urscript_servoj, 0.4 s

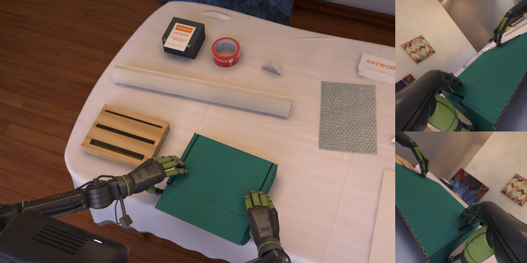R joints 2 51 -34 112 2 -12 41, 462 -177 65, 50 29 -81, 70 41 58, 85, tips 15 -3 125, 21 97 125, 4 97 125, -13 97 122, -27 96 106. L joints 23 44 -56 106 0 -14 46, 483 71 66, 45 -38 -81, -62 52 -59, 85, tips 14 4 124, 21 -96 126, 4 -97 126, -13 -97 122, -28 -98 106. Torso joints 420. Base. Camera -55 -309 1353, 47 24 -85, 36 -93 -7
servoj([0.0328, 0.8851, -0.5900, 1.9531, 0.0417, -0.2180, 0.7194]) # right
rq_move(29) # right
set_thumb([0.015, -0.003, 0.125]) # right
set_index([0.021, 0.097, 0.125]) # right
set_middle([0.004, 0.097, 0.125]) # right
set_ring([-0.013, 0.097, 0.122]) # right
set_little([-0.027, 0.096, 0.106]) # right
servoj([0.4045, 0.7627, -0.9805, 1.8465, -0.0023, -0.2494, 0.7988]) # left
rq_move(28) # left
set_thumb([0.014, 0.004, 0.124]) # left
set_index([0.021, -0.096, 0.126]) # left
set_middle([0.004, -0.097, 0.126]) # left
set_ring([-0.013, -0.097, 0.122]) # left
set_little([-0.028, -0.098, 0.106]) # left
set_torso([0.420])
set_base([0.000, 0.000, 0.0000])

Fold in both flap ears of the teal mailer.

servoj([0.0485, 0.9004, -0.6260, 2.0110, 0.0582, -0.3126, 0.7163]) # right
rq_move(31) # right
set_thumb([0.016, -0.002, 0.125]) # right
set_index([0.020, 0.097, 0.125]) # right
set_middle([0.004, 0.097, 0.126]) # right
set_ring([-0.013, 0.098, 0.122]) # right
set_little([-0.028, 0.098, 0.105]) # right
servoj([0.4546, 0.7802, -1.0534, 1.9023, 0.0016, -0.3457, 0.8353]) # left
rq_move(29) # left
set_thumb([0.015, 0.004, 0.125]) # left
set_base([0.000, 0.000, -0.0001])
